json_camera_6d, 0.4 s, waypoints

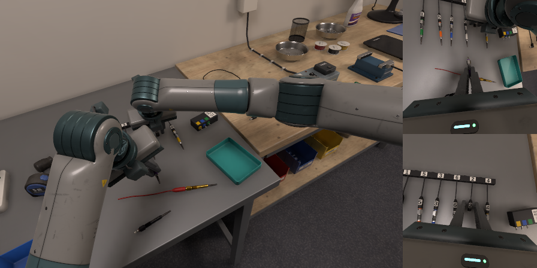R -153 -10 767, -11 32 94, 94 -28 20, 27. L -121 89 564, 15 33 93, 81 -58 8, 7. Camera 548, -5 -70 -71
{"right": {"position": [-0.153, -0.010, 0.767], "rotation": [-0.328, -0.906, 0.268, 0.939, -0.280, 0.202], "gripper": 0.027}, "left": {"position": [-0.121, 0.089, 0.564], "rotation": [-0.571, -0.743, 0.350, 0.808, -0.583, 0.079], "gripper": 0.007}}

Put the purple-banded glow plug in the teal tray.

{"right": {"position": [-0.149, -0.057, 0.723], "rotation": [-0.329, -0.904, 0.272, 0.939, -0.281, 0.201], "gripper": 0.027}, "left": {"position": [-0.106, 0.084, 0.567], "rotation": [-0.571, -0.743, 0.350, 0.808, -0.584, 0.079], "gripper": 0.000}}
